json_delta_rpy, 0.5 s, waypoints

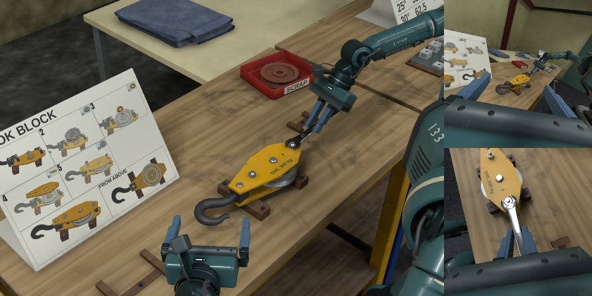R 410 -246 96, 30 46 -84, 87 -50 3, 18. L 439 319 260, 28 -96 -7, -95 -29 8, 110. Base. Camera 140 946 996, 31 -71 -63, -91 -40 0

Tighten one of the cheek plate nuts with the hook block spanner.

{"right": {"position": {"x": -27.6, "y": 18.6, "z": -0.8}, "rotation": {"roll": 0.7, "pitch": 1.6, "yaw": -17.7}, "grip": 0.00}, "left": {"position": {"x": -1.7, "y": 0.7, "z": 0.8}, "rotation": {"roll": 0.0, "pitch": -0.1, "yaw": 0.0}}, "base": {"forward": -0.4, "left": 0.1, "turn_left": 0.0}}
